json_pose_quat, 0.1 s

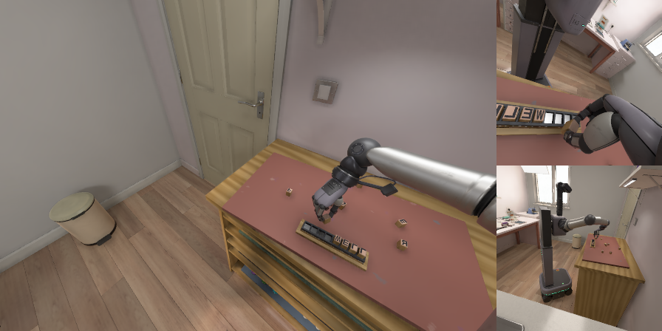R 420 -223 943, -7 -17 -98, -32 94 -14, 8, tips 13 24 104, 13 53 105, 6 37 55, -8 35 49. Base. Head 0 40. Camera 136 -2 1373, 76 0 -64, 0 -100 0
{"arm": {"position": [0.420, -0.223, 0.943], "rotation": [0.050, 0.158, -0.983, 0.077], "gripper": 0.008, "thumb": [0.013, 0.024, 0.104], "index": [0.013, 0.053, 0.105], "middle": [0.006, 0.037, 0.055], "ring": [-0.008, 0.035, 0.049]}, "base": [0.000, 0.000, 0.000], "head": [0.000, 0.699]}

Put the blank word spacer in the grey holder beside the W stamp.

{"arm": {"position": [0.396, -0.227, 0.939], "rotation": [0.046, 0.363, -0.925, 0.103], "gripper": 0.000, "thumb": [0.013, 0.030, 0.102], "index": [0.013, 0.047, 0.103], "ring": [-0.008, 0.034, 0.049]}, "head": [0.001, 0.700]}
